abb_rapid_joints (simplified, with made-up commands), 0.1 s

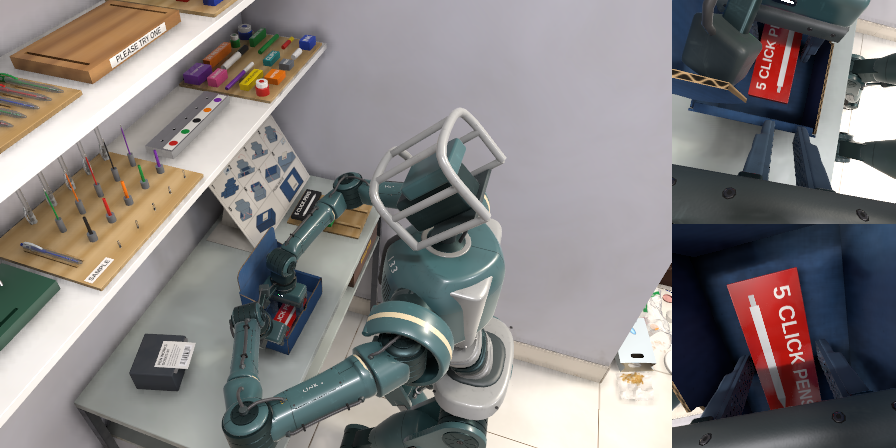R joints 74 15 -93 91 74 -83 -12, 424 -3 767, 0 1 -100, 100 -1 0, 65. L joints 86 52 -102 115 96 -55 -32, 400 117 830, 0 -44 -90, -100 1 0, 21. Torso joints 326. Base. Camera -53 819 1984, 27 -68 -68, -93 -36 -1
T_ROB_R: MoveAbsJ [73.8,15.0,-92.8,91.1,74.5,-83.1,-11.9], v10, fine, tool0;
T_ROB_R: g_MoveTo 64.8;
T_ROB_L: MoveAbsJ [86.3,52.1,-101.7,114.8,95.5,-55.2,-32.2], v10, fine, tool0;
T_ROB_L: g_MoveTo 20.7;
Set_torso [325.5];
Set_base [0.0,0.0,0.0];

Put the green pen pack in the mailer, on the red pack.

T_ROB_R: MoveAbsJ [75.6,15.4,-91.1,92.4,76.4,-85.4,-11.6], v80, fine, tool0;
T_ROB_R: g_MoveTo 69.8;
T_ROB_L: MoveAbsJ [85.5,51.3,-102.5,114.1,94.3,-54.9,-31.9], v80, fine, tool0;
T_ROB_L: g_MoveTo 20.4;
Set_base [0.1,-0.1,0.0];
